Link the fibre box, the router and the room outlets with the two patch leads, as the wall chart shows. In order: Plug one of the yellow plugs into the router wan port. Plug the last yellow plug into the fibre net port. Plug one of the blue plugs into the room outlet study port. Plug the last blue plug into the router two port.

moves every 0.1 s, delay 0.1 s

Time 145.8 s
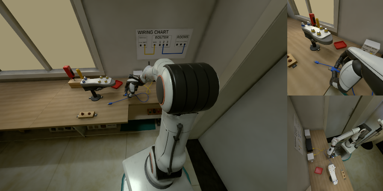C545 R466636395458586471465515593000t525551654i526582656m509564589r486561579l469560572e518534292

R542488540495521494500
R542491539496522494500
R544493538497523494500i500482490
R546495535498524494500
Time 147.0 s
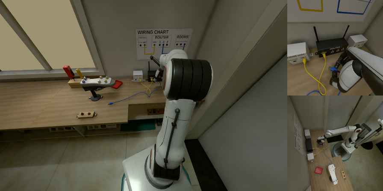C545 R527632433461592508563520575000t526552654i526582656m509564589r486561579l469560572e522537302

R556505509503524494500
R556506509505524494500
R555506508506523494500
R555508507506522494500
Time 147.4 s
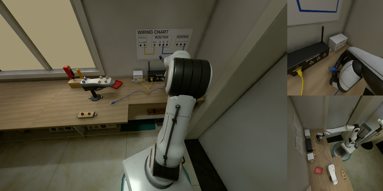C545 R552635438472593524586513549000t526552654i526582656m509564589r486561579l469560572e524538306

R556508508507521494500
R555509508508520495500
R555510507507519496500
R555511507507517496500
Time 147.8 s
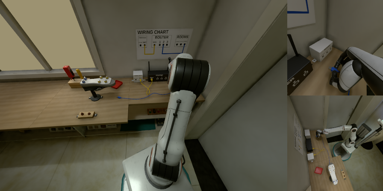C545 R580639443489591541598504519000t526552654i526582656m509564589r486561579l469560572e530542314

R554511507506515496500
R550512506505512496500
R542510505504508497500
R533508503502504498500
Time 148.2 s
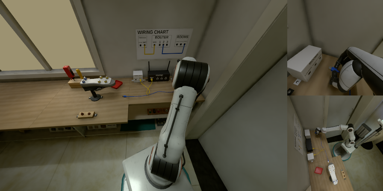C545 R600644446499588547600500503000t526552654i526582656m509564589r486561579l469560572e535547320

R522504502
R512502501
Rt502517491i504483490
Rt501513494i503487493m500500499
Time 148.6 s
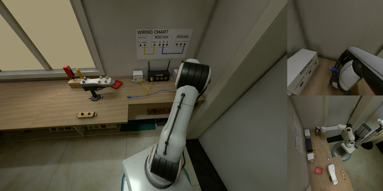C545 R608646447500588548600499501000t526552654i526582656m509564589r486561579l469560572e539550324

Rt500508496i500491495m500501498r500501499l500501499
Rt500507497m500500499
R500499499t501507497i500492496l501500500
Rr499500500
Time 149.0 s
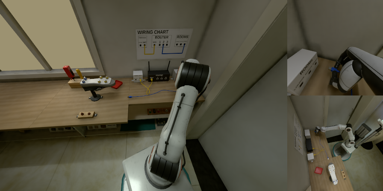C545 R608646447501588548600499501001t525551654i526582656m509564588r486562578l469560571e539550324

hold
R499498499
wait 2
R499499499
hold
R501502503
R504505509
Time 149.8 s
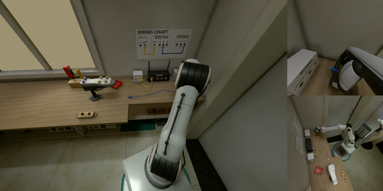C545 R608646447501588548600499501001t525551654i526582656m509564588r485562579l469560571e539550324

R507510516500499500500
R508513522501498499500t501508497m500500501l500499501
R508513526501498499500t501510496i502490495r500500501
R507510526t501512495i502488494
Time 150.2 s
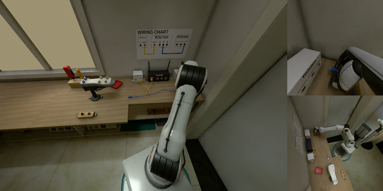C545 R611651455500588548600499503001t525551654i526582656m509564588r485562579l468559572e542555330

R504505521t502514493i503486493l501500500
R501501514t502516492i503485491
R499498507t502517492i503484491
R499498502t501513495i502488494m500500499r500500499
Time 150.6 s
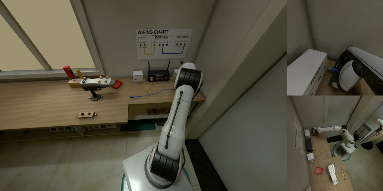C545 R613654463500588548600498503000t525551654i526582656m509564589r485561580l468559572e544563337

Rt501508496i502492496r500501498l500501499
Rr500500499
Rl501500500
Rt501508497i501492496m500500501
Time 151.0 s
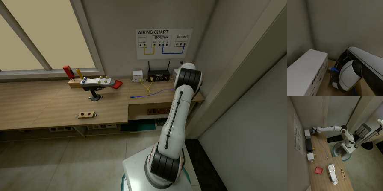C545 R613653464500587549600498503001t525551654i526582656m509564588r486561579l468560571e544563338

hold
hold
R500498500
R501497503497501499500
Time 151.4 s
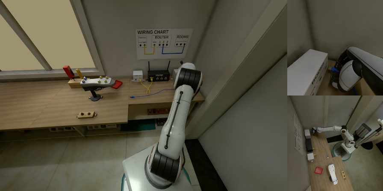C545 R613653464500587549600498503001t525551654i526582656m509564589r486561579l468560572e544564338

R501497505494501499500
R499497505494501500500t501510496i502491496
R499498503496500500500t501512494i502489494
R499498503498500500500t501514494i502487493
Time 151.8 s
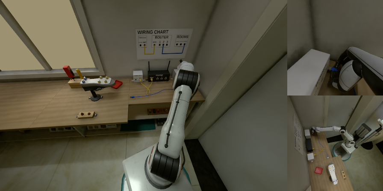C545 R613653466501591542600498502000t525551654i526582656m509564589r486561579l468560572e544568341

R500498504
R500498504t501509496i502491496m500500499
R499498503t501508496i502492496
R499498504t502510496i502491495
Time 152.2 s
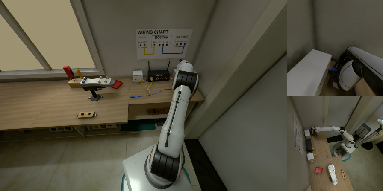C545 R613653467501591541600498501000t524551654i526582656m509564588r486561579l468560572e544569343

R499499499t502512495i502489494m500500501
Rt503513495i502488494
hold
hold
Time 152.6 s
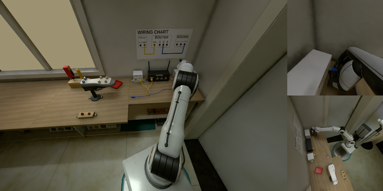C545 R613653467501591541600498502000t525552654i526582656m509564589r486561579l468560572e544569342

hold
hold
R498497495501500499500t502510496i502490495m500500499
R498496492502500499500t502508497i501492496
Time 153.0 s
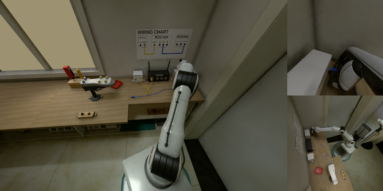C545 R613653467501591541600498502000t525552654i526582656m509564589r486561579l468560572e544569342

R498496493
hold
hold
hold
hold
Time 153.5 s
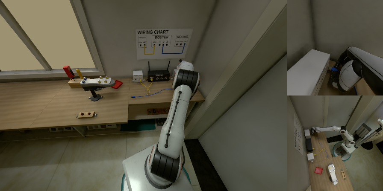C545 R612652465502590543600497502001t525551654i526582656m509564588r486561579l468560572e543566340

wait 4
R500498498501499501500
R500498499502497501500
R500498500502497500500
R499498501500498500500
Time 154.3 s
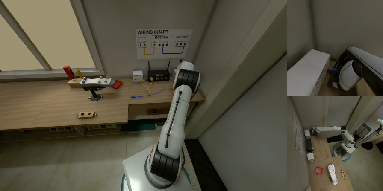C545 R612652465500590544600498504001t525551654i526582656m509564588r486561579l468560572e544565339

R499498503
R500498504
R499499503
R499499503
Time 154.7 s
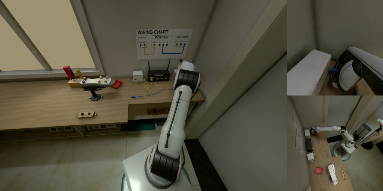C545 R612652467499590544600498505001t525551654i526582656m509564588r486561579l468560572e544567340

R499499503
R500498504t502509496i502491496m500500501
R499498504
R499498505t502511495i502490495
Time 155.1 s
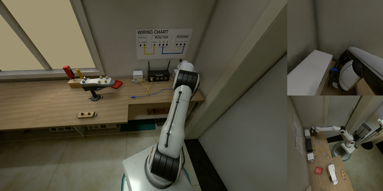C545 R612652468499590543600498505000t525551654i526582656m509564589r486561579l468560572e544568342

R499499499t502513494i502487493
Rt503514494
hold
R500498498
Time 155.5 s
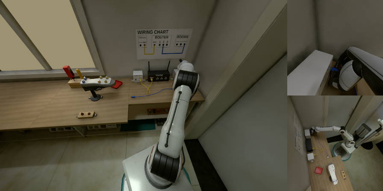C545 R612652469499590544600498505000t525552654i526582656m509564589r486561579l468560572e544568341

hold
hold
R499498499t502510495i502490495m500500498r500501499
R499498501500502500500t501508496i501492496m500500499
R498497504499503500500
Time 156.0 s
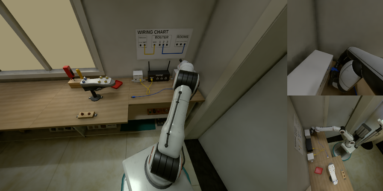C545 R612652468500590544600498505000t525552654i526582656m509564588r486562579l468560572e544569342

R497497505499503500500t502509496m500500501r499500500
R497498506500502499500t503511495i502490495
R497499506500502499500t503513495i502488494
R496498507499502500500t504514494i503486493
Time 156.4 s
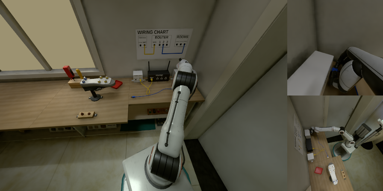C545 R612652470501590543600498501000t524552654i526583656m509564588r485562579l468560572e544570344

R496498507499502500500t504516493i503484492
R496498508t505518491i504482490
R496498508
R496498508t505518491
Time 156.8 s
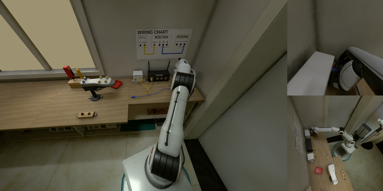C545 R612652471503591542600498497000t522552654i528583656m509564589r485562579l468560572e543573346

R497497508t505517492
R496497509
hold
hold
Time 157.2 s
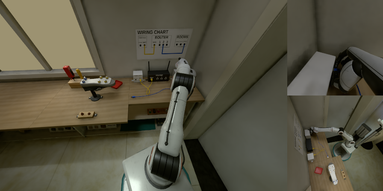C544 R612652472503591542600499497000t521553653i529582656m509564589r485562579l468560572e544574347

R496497505t504513494i499485492
R496497502t501504498i499495498
R497498501t500499500i501500500l500500501
R497498499t501498500i502500500l500500501
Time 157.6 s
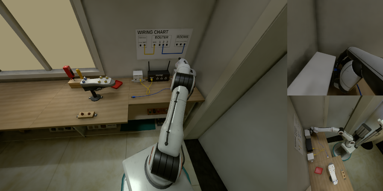C545 R612652472503591542600498497000t520553653i527583657m509564589r485562579l468560572e543574346

R497498499t501498500i501501499l501500500
R498498499t500498500i501501499l501500500
R500499494503499500500t500498500
R501500488506498501500
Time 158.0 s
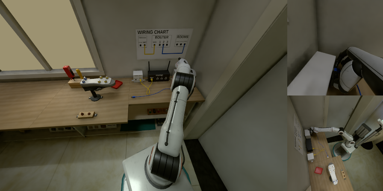C545 R611652471503591542600498498004t521550653i529587657m509564589r485562579l468560572e543572344

R503501482508498501500
R503502480509498501500
R501501486t501499500i499500500m500499505r500498503l501498503
R500499494502500501500t502498501i497500500m500498510r500498504l501498504
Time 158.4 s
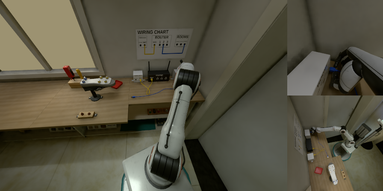C545 R612653466501586552600499500004t521549653i530586656m509564589r485562579l468560572e544564338

R499499500500500501500t503498501m500497511r501497509l501497508
Ri497500500m500499510r501499505l500499505
Rm500500506l501500503
Rt501503500i499498500m500501505r500499507l501499505
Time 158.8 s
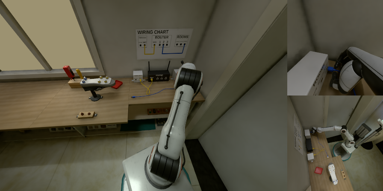C545 R612653465499585553600500501005t524548654i526586656m509561601r486559587l469556579e544563337

Rt501505500i500496500
Ri500496500l501499504
Rt500503500i500495500
Rt500502500i501495500
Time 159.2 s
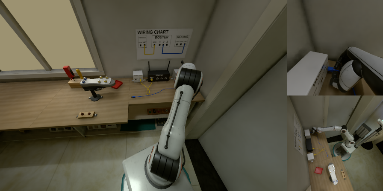C545 R612653465499585553600500501000t525552654i526583656m509562606r486557594l469555584e544563337

Rt500503500i501495500
R500499500t500499500i500499500
R499499502t500503498i500496497m500500498r500500498l500501499
R498499503t501508496i501492495m500499495r500500496l501500496
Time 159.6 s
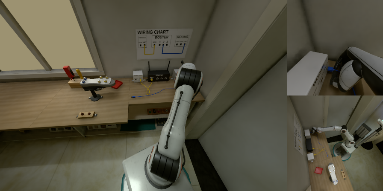C545 R613653465500585553600500501000t524552655i526580657m509562606r486558594l470555585e544564338

R498498504t502513494i502489494r500500496l501501496
R498497505m500500495r500500496l501501496
R497497507i503487494m500500495r500500496l501501496
R496497508r500500496
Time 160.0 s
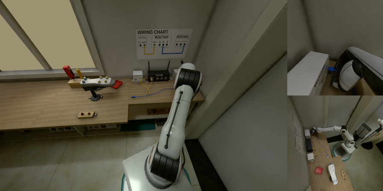C545 R612653466500585552600500500000t523552654i526580657m509561600r486558589l470556580e544564338

R496497509m500500496r500501496l500501497
R495497509i501487492m500500496r500501496l500501497
R496498508
R495497508t505513494m500500496r499501496l500501497
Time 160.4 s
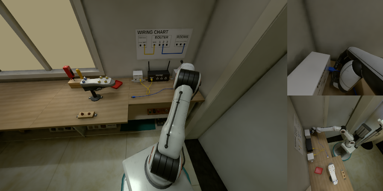C545 R612653468500585553600501500000t522552654i526581657m509562595r486558584l470558576e544565340

R495497509
R495497510t505512494i503486493m500501497r499501497l500501498
Rm500502498r500502498l500501499
hold
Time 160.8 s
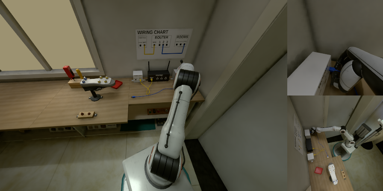C544 R612653469499585553600501500000t521553654i526582657m509562590r486559580l469559573e544566341

hold
R495497503
R496497500
R496498499500499499500
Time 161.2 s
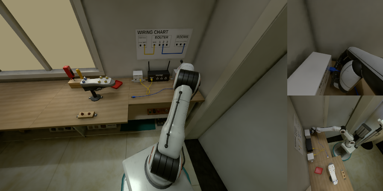C545 R612653469499585553600501500000t521553654i526582657m509563589r486560579l469560572e544566340

hold
hold
hold
R497497500
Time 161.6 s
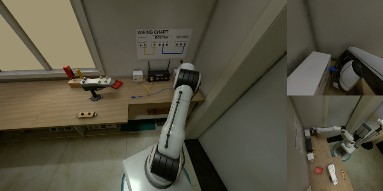C545 R612653468499585553600500501000t522552654i526582657m509563589r486560579l469560572e544565339

R497497498
Rt503513494r499501500
R498498499
hold
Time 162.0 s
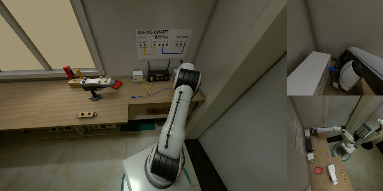C545 R611653468499585553600500501000t523553655i526582657m509563589r485561580l469560572e544565339

hold
R500499499
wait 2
R499498499
Rt501508496i501491496
Rt500501499i500498499
R498498498t500499500i500501500
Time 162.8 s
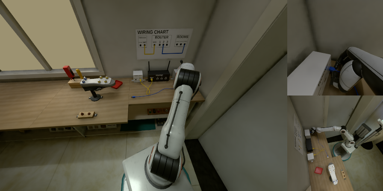C545 R611653468499585553600500501000t523552655i526581657m509563589r485561580l469560572e544565339

Rt500498500i500502500
R499498499t500497500
Rt500497500i500502499
Rt501495500i500505499m500499505r501498503l500498503
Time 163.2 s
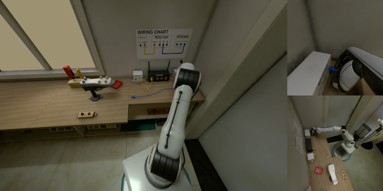C545 R611652468499585553600500501002t523551655i526584658m509563589r485561580l469560572e544565339

Ri499505499m500498510r501496505l500497504
Rt501497500i499503499m500498510r501498508l500497508
Ri499500500m499500509r500499506l500500505
Rm499500506l501500503
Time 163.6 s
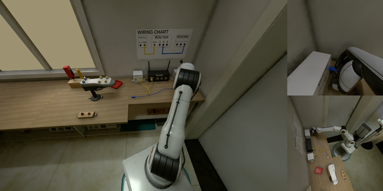C545 R611652468500585553600500501008t524546654i525589656m509561599r487558587l468556579e544565339

Ri500499500m500500503r499500503l501500502
Rm500500502r500500503l501500502
Rm500501502r500500503l501500502
Rr500500503l501500502
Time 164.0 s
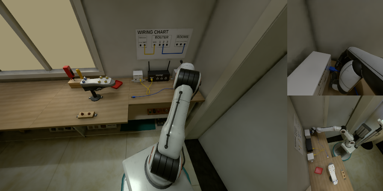C545 R611652468500585553600500501008t524545654i525589657m509561604r486558590l469556581e544565339

hold
Rr500500502l500499502
R499495498
R498488495
R494478490500498500500
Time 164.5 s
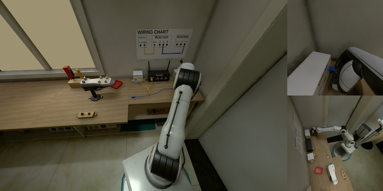C545 R611652467500585553600500501009t524545654i525589657m509562605r486557594l469555584e543564338

R485467480499495501500
R475462471497491502500
R465464465496486502500
R457471462494482503500
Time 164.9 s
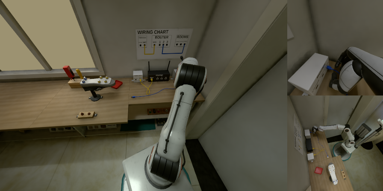C545 R601637456492586550599501513009t524545654i525589657m509562605r486557594l469555585e538550324

R450476462493479504500
R446482466493477504500
R444487469492475503500
R443490471491474503500
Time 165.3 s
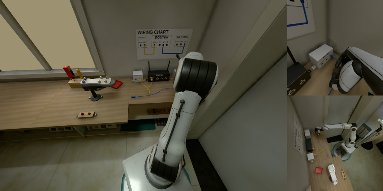C545 R581630443477589539592506539009t524545654i525589657m509562605r486557594l469555585e532541311

R442492473490473503500
R440495475490472502500
R439497477491472501500
R438499477491472501500
